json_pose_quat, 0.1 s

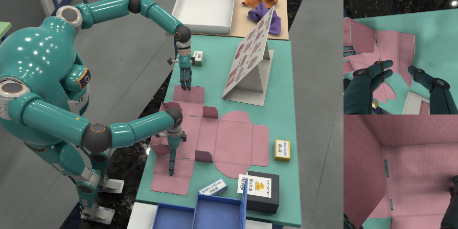R 547 -106 -3, 0 1 -100, 0 100 1, 126, tips 0 -102 125, 12 102 129, -12 102 129. L 545 223 77, 13 -37 -92, 5 93 -37, 31, tips 0 24 145, 12 -24 146, -12 -25 147. Base. Camera 750 -878 1139, -17 64 -75, 98 19 -6
{"right": {"position": [0.547, -0.106, -0.003], "rotation": [0.001, 0.000, -1.000, -0.005], "gripper": 0.126, "thumb": [0.000, -0.102, 0.125], "index": [0.012, 0.102, 0.129], "middle": [-0.012, 0.102, 0.129]}, "left": {"position": [0.545, 0.223, 0.077], "rotation": [0.068, 0.014, 0.980, -0.188], "gripper": 0.031, "thumb": [0.000, 0.024, 0.145], "index": [0.012, -0.024, 0.146], "middle": [-0.012, -0.025, 0.147]}, "base": [0.000, 0.000, 0.000]}

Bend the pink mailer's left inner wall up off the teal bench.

{"right": {"position": [0.544, -0.109, -0.024], "rotation": [0.010, -0.001, -1.000, 0.020], "thumb": [0.000, -0.091, 0.134], "index": [0.012, 0.092, 0.136], "middle": [-0.012, 0.092, 0.136]}, "left": {"position": [0.546, 0.214, 0.074], "rotation": [0.065, 0.015, 0.978, -0.199], "gripper": 0.018, "thumb": [0.000, 0.011, 0.141], "middle": [-0.012, -0.025, 0.146]}}
